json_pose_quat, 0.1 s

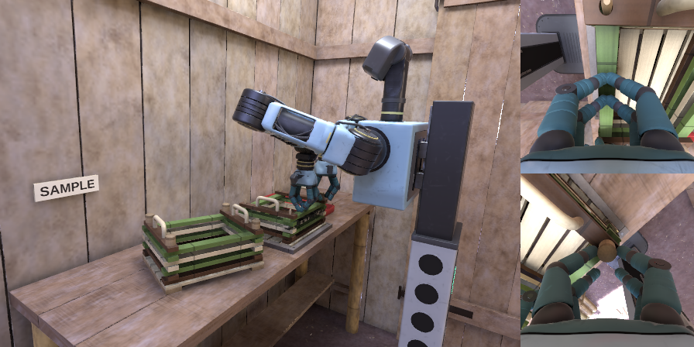R 285 -102 134, 0 0 -100, -71 -70 0, 23, tips 19 -20 131, 19 20 131, -19 19 131, -19 -18 131. L 301 35 117, 0 0 -100, 100 -1 0, 0, tips 19 4 129, 19 -5 129, -19 -5 129, -19 4 129. Base. Camera -173 1026 437, 54 -82 -19, -83 -56 4
{"right": {"position": [0.285, -0.102, 0.134], "rotation": [0.001, 0.923, -0.386, 0.000], "gripper": 0.023, "thumb": [0.019, -0.020, 0.131], "index": [0.019, 0.020, 0.131], "middle": [-0.019, 0.019, 0.131], "ring": [-0.019, -0.018, 0.131]}, "left": {"position": [0.301, 0.035, 0.117], "rotation": [0.002, 0.709, 0.705, 0.001], "gripper": 0.000, "thumb": [0.019, 0.004, 0.129], "index": [0.019, -0.005, 0.129], "middle": [-0.019, -0.005, 0.129], "ring": [-0.019, 0.004, 0.129]}, "base": [0.000, 0.000, 0.000]}

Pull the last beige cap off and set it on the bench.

{"right": {"position": [0.286, -0.102, 0.134], "rotation": [0.001, 0.922, -0.386, 0.000], "gripper": 0.015, "thumb": [0.019, -0.015, 0.131], "index": [0.019, 0.016, 0.131], "middle": [-0.019, 0.014, 0.131], "ring": [-0.019, -0.015, 0.131]}, "left": {"position": [0.301, 0.036, 0.107], "rotation": [0.000, 0.709, 0.705, 0.001], "thumb": [0.019, -0.020, 0.115], "index": [0.019, 0.030, 0.103], "middle": [-0.019, 0.030, 0.103], "ring": [-0.019, -0.030, 0.103]}}
